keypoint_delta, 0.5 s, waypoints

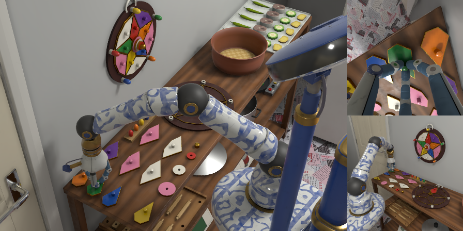R -253 1305 1087, 1 100 -1, 2 1 100, 7, tips 0 -12 146, 9 6 146, -10 7 146. Base. Camera 2179, 0 68 73, 100 0 0

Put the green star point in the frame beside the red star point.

R568449585511499510489499490t500512493i486491491m516490490 B500500500
